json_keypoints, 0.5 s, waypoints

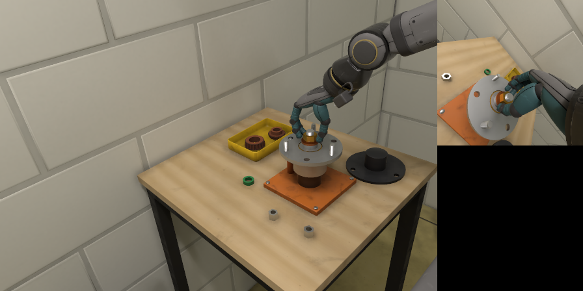R 447 41 132, -1 0 -100, 100 9 -1, 30, tips 14 18 104, 20 61 105, 4 59 104. Base. Camera 67 562 504, 69 -52 -51, -65 -75 -12
{"arm": {"points": [447.8, 40.9, 251.5, 422.2, 39.2, 131.7, 471.7, 43.5, 131.4], "thumb": [13.6, 17.9, 104.3], "index": [19.6, 60.9, 105.4], "middle": [4.1, 59.4, 104.3]}, "base": [0.0, 0.0, 0.000]}

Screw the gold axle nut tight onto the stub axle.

{"arm": {"points": [448.3, 41.0, 252.7, 435.5, 17.1, 132.6, 460.5, 65.5, 132.7], "thumb": [13.0, 16.2, 104.3], "index": [19.6, 62.0, 105.4], "middle": [5.0, 62.8, 104.3]}, "base": [0.6, 0.1, 0.000]}
